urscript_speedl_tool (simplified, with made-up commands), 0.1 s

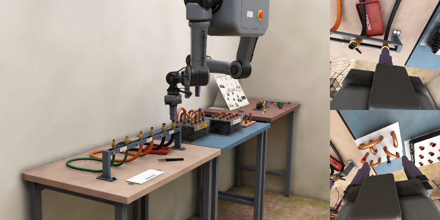R 167 337 2648, 0 100 0, 63 0 77, 94. L 47 413 2305, 0 100 0, 51 0 86, 0. Base. Camera 592, 0 16 99, 100 -1 0

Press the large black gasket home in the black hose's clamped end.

right: speedl(in_tool([0.000, 0.000, 0.000, 0.00, 0.00, 0.00]), a=5)
right: rq_move(0)
left: speedl(in_tool([-0.011, -0.011, 0.069, 0.00, 0.00, 0.00]), a=5)
left: rq_move(255)
set_base([0.000, 0.000, 0.00])
